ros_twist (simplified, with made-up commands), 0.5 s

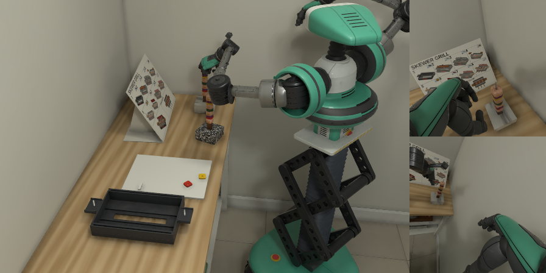R 331 -239 476, 0 0 -100, 100 0 0, 96, tips 15 -12 123, 21 106 124, 4 106 125, -13 107 122, -28 104 102. L 632 86 243, 24 -28 -93, -77 -64 0, 9, tips 18 -29 107, 18 -64 108, 6 -44 74, -10 -40 66, -21 -39 59. Base. Camera -817 1378 1182, 63 -54 -56, -66 -75 -1

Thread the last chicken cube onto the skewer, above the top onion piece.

right_twist: {linear: {x: 0.000, y: 0.000, z: 0.000}, angular: {x: 0.00, y: 0.00, z: 0.00}}
right_gripper: {position: 0.096}
right_thumb: {thumb_x: 0.000, thumb_y: 0.000, thumb_z: 0.000}
right_index: {index_x: 0.000, index_y: 0.000, index_z: 0.000}
right_middle: {middle_x: 0.000, middle_y: 0.000, middle_z: 0.000}
right_ring: {ring_x: 0.000, ring_y: 0.000, ring_z: 0.000}
right_little: {little_x: 0.000, little_y: 0.000, little_z: 0.000}
left_twist: {linear: {x: 0.101, y: -0.028, z: -0.021}, angular: {x: 0.00, y: 0.00, z: 0.00}}
left_gripper: {position: 0.005}
left_thumb: {thumb_x: 0.000, thumb_y: -0.007, thumb_z: -0.003}
left_index: {index_x: 0.001, index_y: 0.009, index_z: -0.003}
left_middle: {middle_x: -0.002, middle_y: 0.000, middle_z: 0.001}
left_ring: {ring_x: 0.000, ring_y: -0.002, ring_z: 0.000}
left_little: {little_x: 0.001, little_y: 0.002, little_z: 0.001}
cmd_vel: {linear: {x: 0.000, y: 0.000}, angular: {z: 0.000}}
